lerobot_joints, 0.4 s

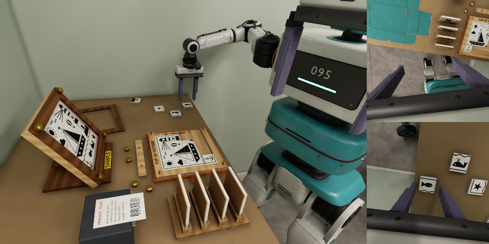R joints 85 129 -98 117 87 -79 -85, 153 -575 906, 0 -1 -100, 96 -28 0, 59. L joints 143 28 -104 95 138 -98 66, 358 105 1237, 0 0 -100, 0 -100 0, 128. Torso joints 388. Base. Camera 708 259 1391, -46 -71 -53, -85 52 5
{"right_j1.pos": 85.3, "right_j2.pos": 129.3, "right_j3.pos": -97.5, "right_j4.pos": 117.3, "right_j5.pos": 87.2, "right_j6.pos": -78.7, "right_j7.pos": -85.3, "right_grip.pos": 46, "left_j1.pos": 143.5, "left_j2.pos": 27.6, "left_j3.pos": -104.2, "left_j4.pos": 95.5, "left_j5.pos": 137.5, "left_j6.pos": -98.3, "left_j7.pos": 65.5, "left_grip.pos": 100, "t1.pos": 387.9, "forward.pos": 0.0, "left.pos": 0.0, "turn_left.pos": 0.0}

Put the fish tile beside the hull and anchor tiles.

{"right_j1.pos": 85.0, "right_j2.pos": 128.5, "right_j3.pos": -100.9, "right_j4.pos": 116.7, "right_j5.pos": 85.7, "right_j6.pos": -75.4, "right_j7.pos": -84.9, "right_grip.pos": 46, "left_j1.pos": 143.5, "left_j2.pos": 27.6, "left_j3.pos": -104.2, "left_j4.pos": 95.5, "left_j5.pos": 137.5, "left_j6.pos": -98.3, "left_j7.pos": 65.5, "left_grip.pos": 100, "t1.pos": 387.9, "forward.pos": 0.0, "left.pos": 0.0, "turn_left.pos": 0.0}
